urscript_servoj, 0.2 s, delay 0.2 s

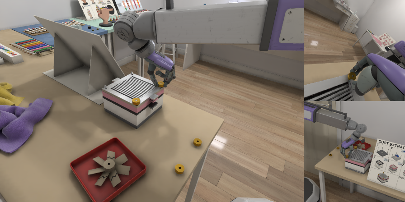R joints -6 80 216 -21 -111 144, 656 -13 876, -1 -1 -100, -77 -64 1, 17, tips 13 32 121, 23 63 123, 7 63 122, -8 29 64, -17 31 56. Torso joints 695. Base. Camera 391 517 1216, 40 -71 -58, -85 -52 5
servoj([-0.1017, 1.4000, 0.216, -0.3728, -1.9413, 2.5114])
rq_move(210)
set_thumb([0.013, 0.032, 0.121])
set_index([0.023, 0.063, 0.123])
set_middle([0.007, 0.063, 0.122])
set_ring([-0.008, 0.029, 0.064])
set_little([-0.017, 0.031, 0.056])
set_torso([0.695])
set_base([0.000, 0.000, 0.0000])

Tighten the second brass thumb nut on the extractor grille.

servoj([-0.1208, 1.3985, 0.201, -0.4525, -1.8697, 2.3493])
rq_move(246)
set_thumb([0.013, 0.031, 0.121])
set_index([0.023, 0.065, 0.123])
set_middle([0.008, 0.063, 0.122])
set_ring([-0.008, 0.029, 0.065])
set_little([-0.016, 0.031, 0.057])
set_base([0.000, 0.000, -0.0002])
